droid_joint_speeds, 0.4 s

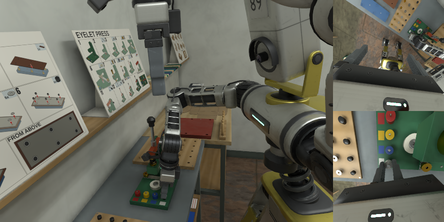R joints 84 34 -104 115 65 -76 90, 399 -99 869, 21 -1 -98, -5 -100 0, 20. L joints 161 18 -131 70 -28 109 -143, 376 147 1347, 0 0 -100, 0 -100 0, 110. Torso joints 426. Base. Camera 369 530 1429, -1 -94 -35, -100 4 -8

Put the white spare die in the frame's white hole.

[-0.06, -0.01, -0.03, -0.04, -0.06, 0.04, 0.00, 1.00, 0.00, 0.00, 0.00, 0.00, 0.00, 0.00, 0.00, 0.00, 0.000, 0.000, 0.000, 0.000]
